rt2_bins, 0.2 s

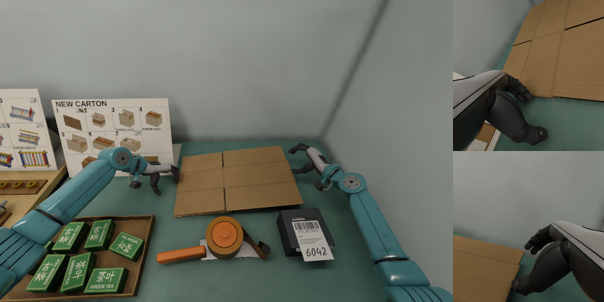R 636 -257 75, 47 52 -72, 85 -6 52, 60, tips 13 10 125, 21 84 126, 4 85 125. L 561 222 18, -12 -7 -99, -75 66 4, 60, tips 15 -9 124, 21 -81 125, 4 -87 125. Base. Head 0 44. Camera 155 -1 591, 72 0 -69, 0 -100 0

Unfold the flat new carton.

0 128 132 142 138 128 133 97 129 128 128 128 128 128 128 128 128 128 128 128 128 128 128 81 128 128 128 128 127 128 128 129 127 128 128 128 128 128
